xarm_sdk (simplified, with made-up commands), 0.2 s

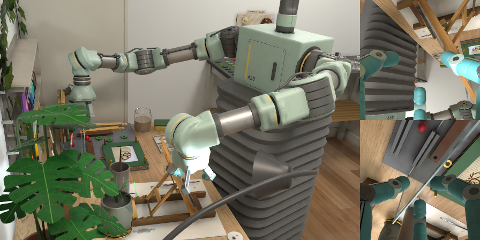R 603 -376 160, 8 17 -98, -95 32 -3, 32, tips 0 -24 147, 21 12 147, -21 12 146. L 506 156 235, -49 -45 -75, 87 -35 -36, 61, tips 0 39 147, 33 -19 146, -33 -19 146. Base. Camera 1058 807 763, -55 -72 -42, -81 58 6
right.set_servo_cartesian([603.1, -376.1, 160.1, -178.5, 11.0, -108.2])
right.set_gripper_position(190)
right.move_thumb(0.0, -24.0, 146.8)
right.move_index(20.8, 11.8, 146.5)
right.move_middle(-20.7, 11.8, 146.5)
left.set_servo_cartesian([506.4, 155.6, 234.8, -154.3, 34.2, 83.4])
left.set_gripper_position(365)
left.move_thumb(0.0, 38.9, 146.7)
left.move_index(33.1, -19.4, 146.1)
left.move_middle(-33.3, -19.1, 146.4)
base.move(0.0, 0.0, 0.0)

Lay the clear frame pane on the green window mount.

right.set_servo_cartesian([603.8, -374.0, 149.7, -178.6, 11.0, -108.3])
right.set_gripper_position(193)
right.move_index(21.0, 12.0, 146.7)
right.move_middle(-21.0, 12.1, 146.6)
left.set_servo_cartesian([506.6, 155.7, 234.8, -154.3, 34.2, 83.4])
left.set_gripper_position(366)
left.move_thumb(0.0, 39.0, 146.6)
left.move_index(32.9, -19.5, 146.0)
left.move_middle(-33.6, -19.6, 146.1)
